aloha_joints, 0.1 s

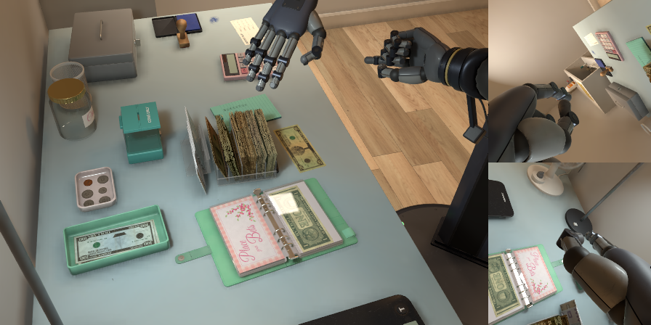R joints 12 138 -39 137 75 -12 51, 366 -405 1047, 0 0 -100, 100 0 0, 42, tips 54 91 67, 27 146 94, 4 151 105, -17 145 97, -38 124 85. L joints 89 3 -103 103 -22 9 12, 332 -284 1071, 31 -94 -17, 94 28 21, 0, tips 33 -78 94, 29 -110 121, 5 -40 64, -10 -37 58, -22 -38 55. Torso joints 719. Camera 1076 -73 1566, -61 -38 -70, -52 85 -1
[1.550, 0.059, -1.795, 1.798, -0.390, 0.158, 0.210, 0.00, 0.033, -0.078, 0.094, 0.029, -0.110, 0.121, 0.005, -0.040, 0.064, -0.010, -0.037, 0.058, -0.022, -0.038, 0.055, 0.213, 2.404, -0.685, 2.385, 1.308, -0.216, 0.895, 0.44, 0.054, 0.091, 0.067, 0.027, 0.146, 0.094, 0.004, 0.151, 0.105, -0.017, 0.145, 0.097, -0.038, 0.124, 0.085, 0.719]

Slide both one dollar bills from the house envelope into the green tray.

[1.432, 0.103, -1.765, 1.833, -0.208, -0.101, 0.389, 0.00, 0.033, -0.078, 0.094, 0.029, -0.110, 0.121, 0.005, -0.040, 0.064, -0.010, -0.037, 0.058, -0.022, -0.037, 0.055, 0.214, 2.403, -0.685, 2.385, 1.307, -0.217, 0.896, 0.44, 0.054, 0.090, 0.067, 0.027, 0.144, 0.096, 0.004, 0.150, 0.105, -0.017, 0.145, 0.097, -0.039, 0.124, 0.084, 0.719]
